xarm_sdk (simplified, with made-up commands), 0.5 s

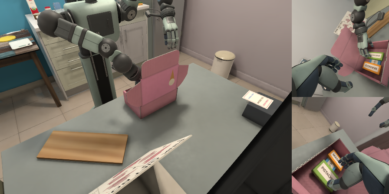R 573 -39 909, 3 0 -100, 3 100 0, 56, tips 13 6 105, 18 73 105, 3 75 105, -11 73 103. L 536 132 1068, 12 -6 -99, -88 45 -13, 48, tips 13 -9 104, 18 -70 105, 4 -71 105, -11 -70 102. Base. Camera 1056 -390 1379, -61 45 -65, 61 79 -3
right.set_servo_cartesian([572.6, -38.9, 909.0, -180.0, 1.5, 178.1])
right.set_gripper_position(587)
right.move_thumb(12.9, 5.6, 104.6)
right.move_index(17.7, 72.7, 105.4)
right.move_middle(3.4, 75.0, 105.3)
right.move_ring(-10.5, 73.4, 102.5)
left.set_servo_cartesian([536.1, 131.6, 1067.5, -172.2, 0.1, -116.9])
left.set_gripper_position(510)
left.move_thumb(12.7, -9.4, 104.3)
left.move_index(17.7, -69.9, 105.4)
left.move_middle(3.6, -70.6, 105.4)
left.move_ring(-10.6, -69.8, 102.0)
base.move(0.0, 0.0, 0.0)

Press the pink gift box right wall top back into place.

right.set_servo_cartesian([580.7, -75.0, 919.2, -179.3, 18.2, 178.2])
right.set_gripper_position(425)
right.move_thumb(13.0, 12.8, 104.6)
right.move_index(17.7, 63.4, 105.4)
right.move_middle(3.4, 65.6, 105.3)
right.move_ring(-10.5, 64.7, 102.5)
left.set_servo_cartesian([592.1, 81.7, 1106.8, -165.3, -15.1, -107.2])
left.set_gripper_position(381)
left.move_thumb(12.6, -16.6, 104.4)
left.move_index(17.6, -62.8, 105.4)
left.move_middle(3.7, -63.6, 105.5)
left.move_ring(-10.6, -61.7, 102.0)
